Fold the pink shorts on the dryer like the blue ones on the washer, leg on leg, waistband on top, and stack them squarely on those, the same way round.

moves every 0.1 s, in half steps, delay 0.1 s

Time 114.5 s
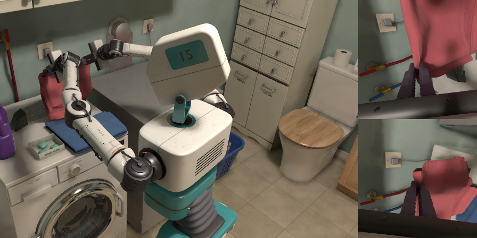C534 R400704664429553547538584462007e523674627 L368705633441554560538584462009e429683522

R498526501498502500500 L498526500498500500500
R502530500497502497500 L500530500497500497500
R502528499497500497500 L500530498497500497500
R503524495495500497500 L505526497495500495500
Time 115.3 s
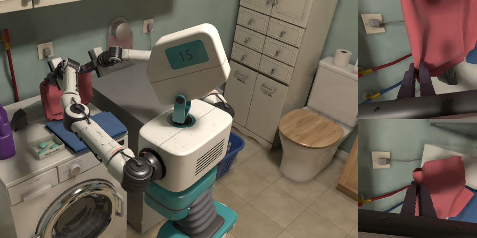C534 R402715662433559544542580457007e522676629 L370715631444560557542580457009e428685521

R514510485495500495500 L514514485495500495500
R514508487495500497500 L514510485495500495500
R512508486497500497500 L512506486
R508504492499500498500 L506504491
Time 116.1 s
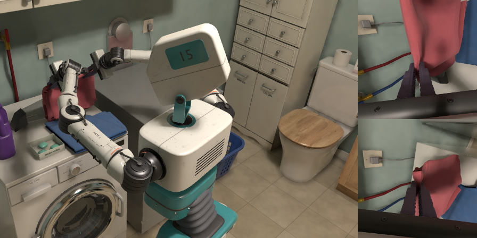C534 R405717659435563542545577454007e524676629 L373718628446565554545576454009e425685518

hold
hold
hold
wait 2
R502492499 L502492499
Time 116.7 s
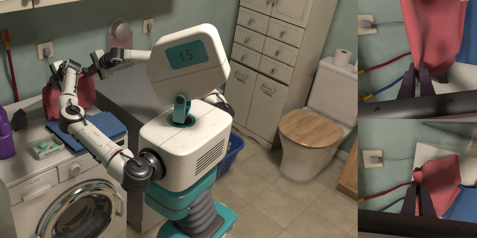C534 R405717659435563542545577454007e524676629 L373718628446564554545576454009e425685518

R505484495e505486497 L505484495
R506476493e505482495 L508478494
R506474491498500500500 L508474492
R508472492 L506472491499500498500
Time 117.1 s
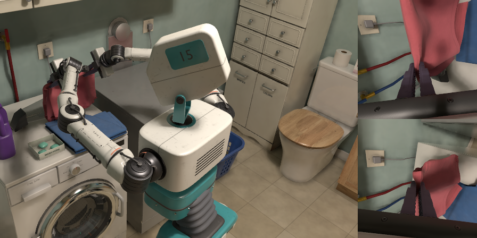C534 R406713657435564541546576454007e525673629 L375713627446564555545576454009e425683517

R510470494 L506470491
R508468494 L508468494
R506466493499500498500 L508468492
R506464493 L506466493498500500500
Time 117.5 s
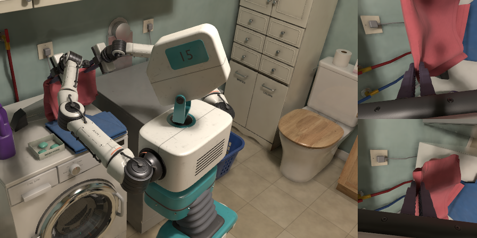C534 R408707656436565541546575453007e526670628 L376707625447565554546576453009e426680517

R506464491 L506464493
R508468494 L508466494
R505468495 L505468495
R505468495 L503470495
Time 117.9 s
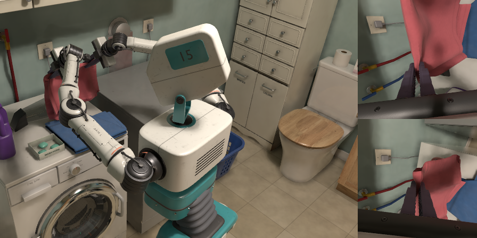C534 R409699654436565540547575453007e527667627 L378699624447566553546575453009e427676517

R505472497498500500500 L505474497499500498500
R503478497 L503476497
R500480498 L503480497
R500488498 L500488498
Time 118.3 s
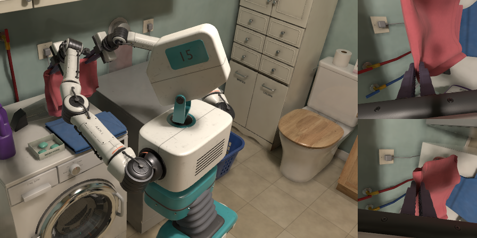C534 R410694654436566540547574452007e526666625 L378694623448567553547574452009e429674518

hold
hold
hold
hold
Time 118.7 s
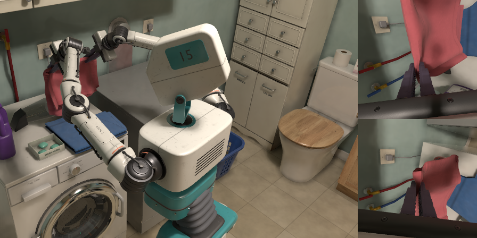C534 R410694654436566540547574452007e526665625 L378694623448567553547574452009e430674518

hold
hold
hold
hold
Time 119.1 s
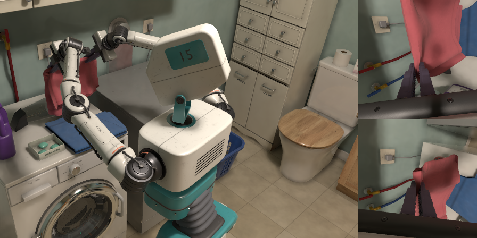C534 R410694654436566540547574453007e526665625 L378694623448567553547574452009e430674518

hold
hold
hold
hold
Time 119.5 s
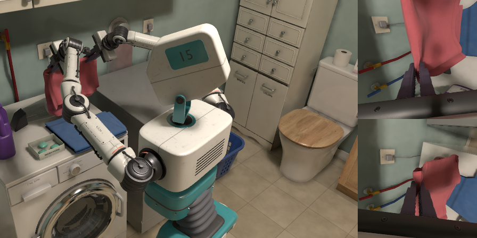C534 R410694654436566540547574452007e526665625 L378694623448567553547574452009e430674518

hold
R494498507501500502500 L494498507501500502500
R488496514505500503500 L488498514505500505500
R485498517507502506500 L485500517506500508500
R485498517507502506500 L485500517505500505500
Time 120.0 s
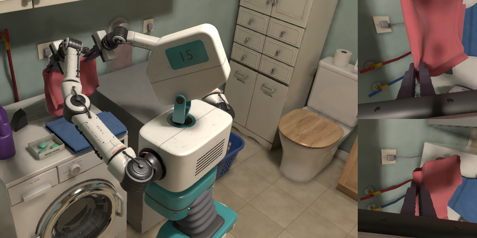C534 R408694656435564541546576454007e525666625 L377694625447565554545576454009e430675519

R486500515505500505500 L486498515505500505500
R488500515505500505500 L488498515507500506500
R486504515505500505500 L486504515507500506500
R486508513505500505500 L486508513505500505500e502504507
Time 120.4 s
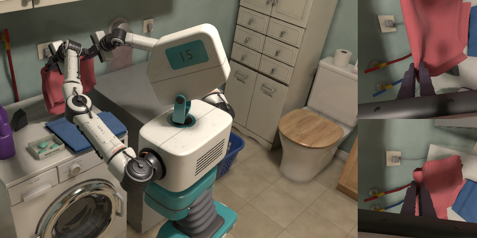C534 R405694659433560544543580457007e524668625 L373694628444560557542580457009e431677521

R491514510503500505500 L489514510e501502502
R495516505503500503500 L495516505501500502500e494506499
R497518503 L498520501
R500522500500500500500 L500522498
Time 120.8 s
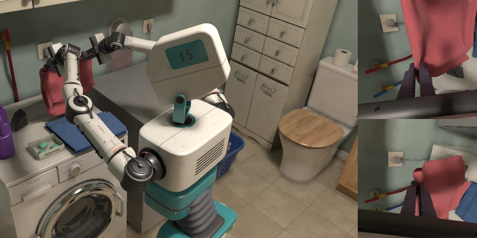C534 R403697661431557545541582459007e524670626 L372698630443558558541581459009e430678521

R502522499498500500500 L500522498
R504520499498500500500 L502520499498500500500
R505518497498500500500 L503516497499500498500
R506514493499500498500 L506512493497500497500
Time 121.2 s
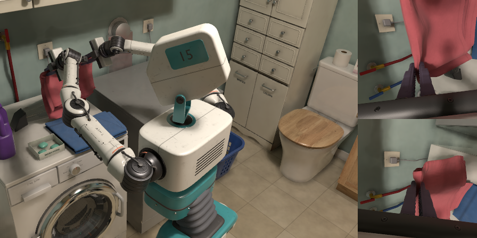C534 R403701661432558545541581458007e524671627 L372702630443558558541581458009e429679520

R509510490497500497500 L509510488497500497500
R514508487497500497500 L514508485497500497500
R517506484497500497500 L517506484497500497500
R519506482497500497500 L517506482497500497500
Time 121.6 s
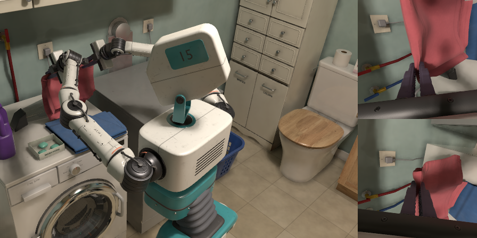C534 R406705658433560543543579457007e526671628 L374705628444561556543579457009e426679517

R519506482497500497500 L517508482497500497500
R517508482497500497500 L517508482497500497500
R517508484497500497500e508490500 L517510484497500497500
R514510485497500497500 L514510485497500497500
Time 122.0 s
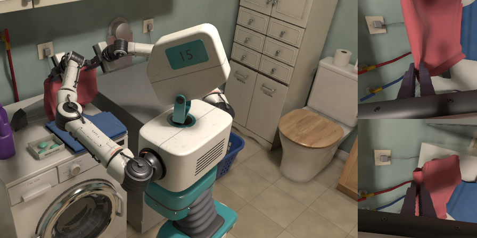C534 R409706654434563541545577455007e529669629 L378706624446563555544577455009e423679513

R512512486497500497500 L514512487497500497500
R514514487 L512514486497500497500
R514514487499500498500 L512516486497500497500
R511512488499500498500 L511514488e495496488
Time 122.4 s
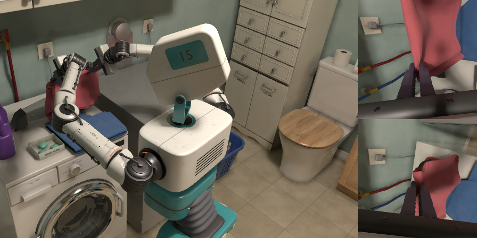C534 R412709651435565540546575453007e531669630 L381709621447566554546575453009e422680511

R506508493499502498500 L506510493499500498500
L503502497
hold
hold
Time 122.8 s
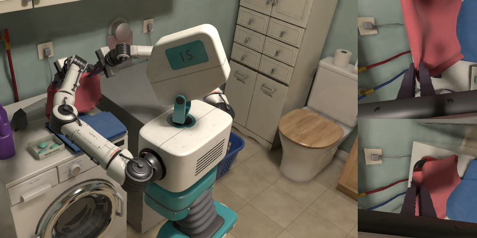C534 R413711650436566540547574452007e531669630 L382711619448567553547574452009e421679510

hold
hold
hold
hold
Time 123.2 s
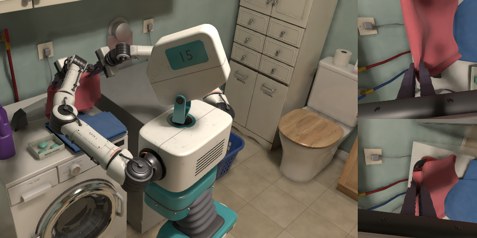C534 R413711650437566540547574452007e531669630 L382711619448567553547574452009e421679510

hold
hold
hold
hold
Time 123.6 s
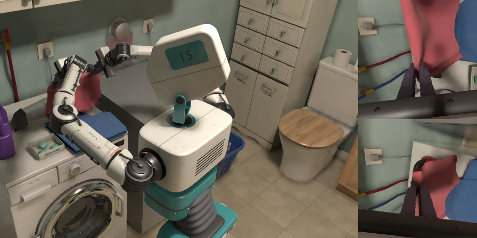C534 R413711650437566540547574452007e531669630 L382711619448567553547574452009e421679510

hold
hold
hold
R496506507 L494506507
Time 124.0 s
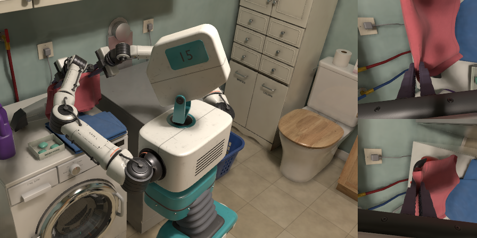C534 R413711650437566540547574452007e531669630 L382711619448567553547574452009e421679510

R491514512 L489514512
R489518512 L489520512
R492518508 L492518508
R495520503 L495518503
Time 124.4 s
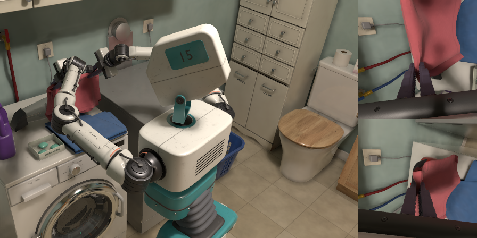C534 R411714652437566540547574452007e529671630 L380714622448567553547574452009e422681512

R500520502 L500522500
R500522500 L500524500
R500520498 L500520500
R503516497 L503514497
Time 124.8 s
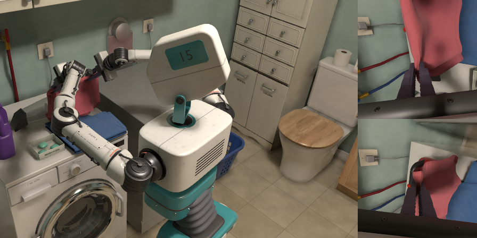C534 R411719653437566540547574452007e529673631 L380719622448567553547574452009e421684512

R508510494 L506510493
R513506489 L511506488
R516504485 L515506483
R517504482 L518504480
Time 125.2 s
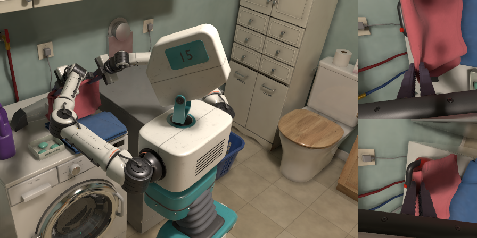C534 R413721651436566540547574452007e531673632 L381721620448567553547574452009e419684509

R519504480 L518504480
R519506482 L517506482
R517508484 L517508484e494492484
R514508485 L516508485500500500500
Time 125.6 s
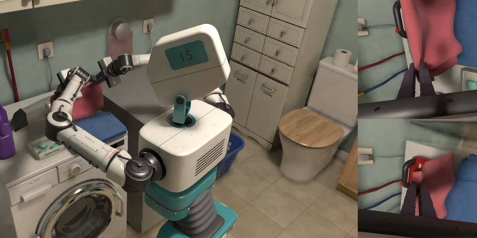C534 R417722647436566540547574452007e534673633 L385722616448567553547574453009e417683505

R514508485501500502500 L514508485501500502500
R514508485 L514508485
R512510485501500502500e510492501 L514510487501500502500
R512510486e510492501 L512510486
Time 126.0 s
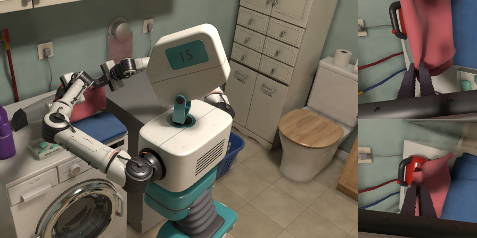C534 R420724643436565541546576453007e536672633 L389724613447566554546576453009e416683501

R511510488502500500500e509502504 L512510486502500500500
R508506494e505504503 L508506492
R503502497e502500500
L500500500
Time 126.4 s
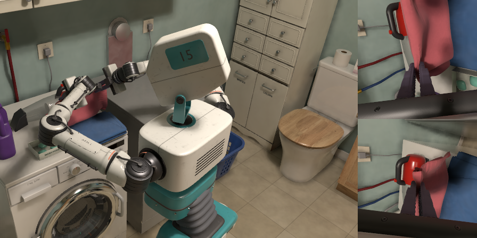C534 R422726641435564542545576454007e537672634 L391726610447565555546576454009e415684499

hold
R500500500500500502500
hold
L500500500500500502500
hold
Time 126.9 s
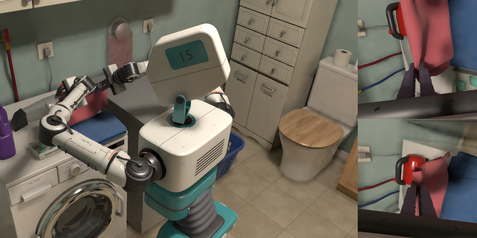C534 R422726641435563541545577454007e538672634 L391726611447565555546576454009e415684499

hold
hold
hold
R506506493502500500500 L506506493502500500500
R514514487503500503500 L514514487503500503500
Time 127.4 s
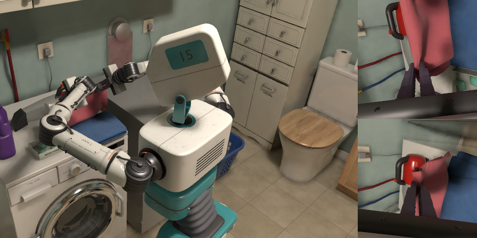C534 R422726641435563542545577454007e538673634 L391727610446564555545577454009e414684499

R519520480503500503500 L518520480
R522522479503500503500 L520522476503500503500
R522526477503500503500 L523526475503500503500
R525528475503500505500 L525528475503500505500
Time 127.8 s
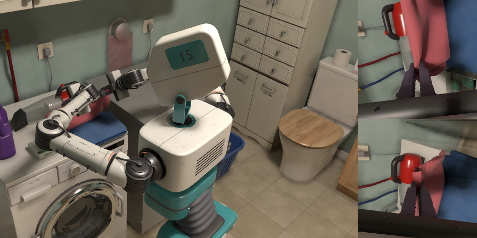C534 R427731636433560543543579457007e540675635 L395732605445561557543579457009e412687495

R527530474505500505500 L525530475503500505500
R527532474505500505500 L525532473505498505500
R523532475505500505500e497512503 L525532473505500505500
R523532475505500503500 L523530475505500505500
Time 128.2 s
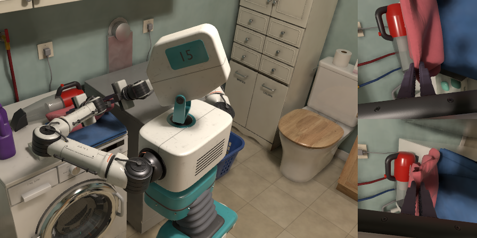C534 R432738630431556545540582460007e541678637 L401738600442557559539582459009e411690491

R523528475505500503500 L520528476505500503500
R520526478505500505500 L520528478503500503500e498512493
R517524484503500505500 L517524482503500505500
R514518487503500503500 L514518487
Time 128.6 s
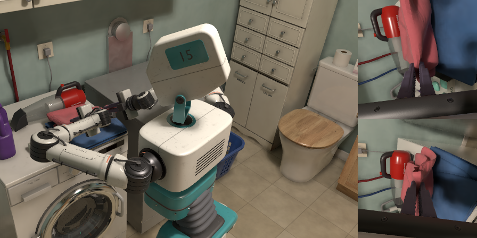C534 R437744626429552547537585462007e540682638 L405744595441553561537585462009e410694489

R508510492 L506512491501498502500
hold
L500500500500500500500
hold
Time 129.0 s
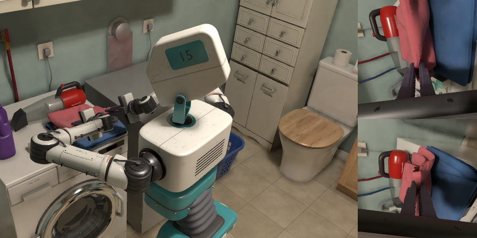C534 R438746625429551548537586463007e539683638 L406746594440552561536586463009e410695489

hold
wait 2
R503504497501500502500 L503504497
R506508491 L506508491501500502500
R509512488501500502500 L510512486503500503500
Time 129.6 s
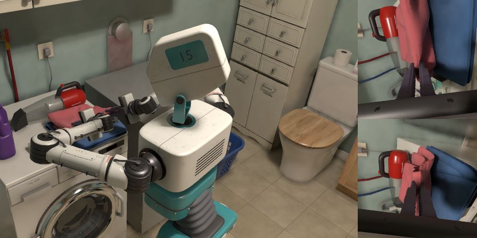C534 R439746624428550548536586464007e539684638 L407747593440551561536586464009e410696489

R512514485501500502500 L512514485
R513516483503500503500 L512516485501500502500
R512516485503500503500 L515516483501500502500
R515518483503500503500 L515518483503500503500
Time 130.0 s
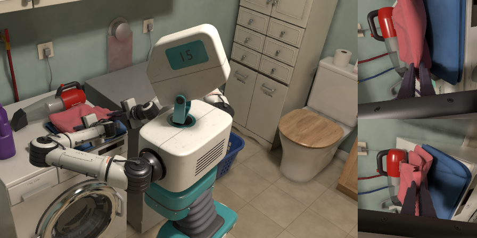C534 R441750620427548549534587466007e537687638 L410750590439549562534587465009e409699488

R515518483503500503500e484512496 L515518483503500503500
R513518481503500505500e477502492 L513518483503498505500
R511518480503500505500e458462477 L513518483503500505500
R511518480e438428453 L512516485503500503500
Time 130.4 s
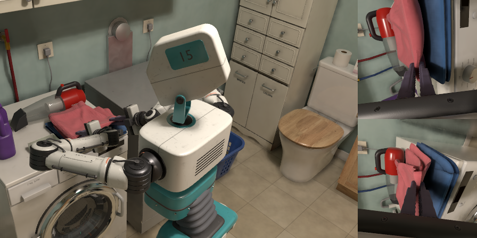C534 R444754616426544550532589468007e531686636 L413754586437545564531589468009e409702487

R512514486503500503500e434422442 L510516486503500503500
R510512492503502503500e443444447 L509514488
R510510494e459466459 L509510490501500502500
Re479484476 L506506493
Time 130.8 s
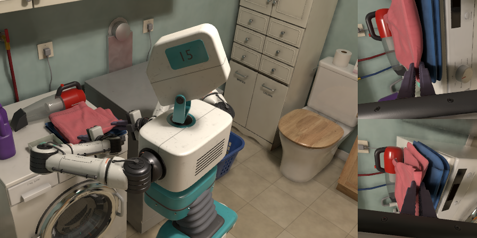C534 R446757614425542551530591470007e519673625 L415757583437543564530590469009e409705487

hold
hold
R500500500
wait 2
R503502497502500500500 L502502499
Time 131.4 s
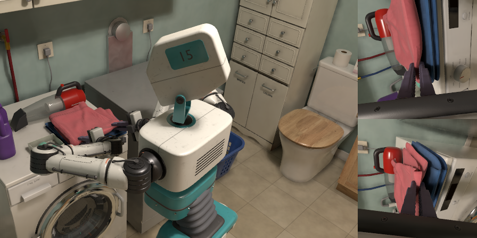C534 R446757614425542551530590469007e518672624 L415757583436542564530591470009e409705487

R505506495e491502496 L505506495
R508508492e489500493 L506508491
R508506492e490498491 L506506491
R505504495e493498494 L506504493
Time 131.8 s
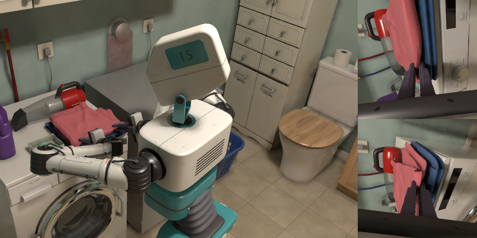C534 R448758612425542552530591470007e516673622 L416758582436542565530591470009e409706487

hold
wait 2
R500500500500500500511 L500500500500500500511
R500496500500500500525 L500496502500500500525
R498492501 L497492503
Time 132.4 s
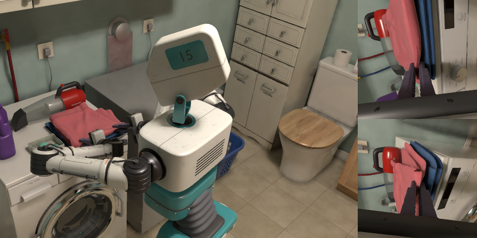C534 R448758612425542552530591470015e516672622 L416758582436542565529591470016e409707487

R497488503500500500528 L498492501499500498529
R498494501 L500500500
R500498502 L500502500
R500496502 L500500500
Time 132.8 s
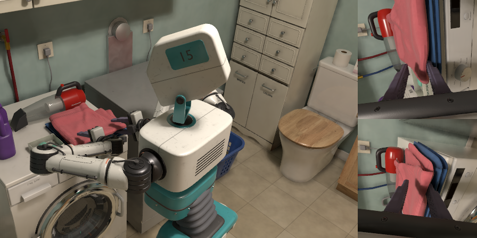C534 R447756613425541552530591470043e517670622 L416755582436542565530591470044e409705487

R500496500 L500500498
R503498495 L506502493500500500500
R511498488 L512502486e500498500
R517500482 L519504480e498494500
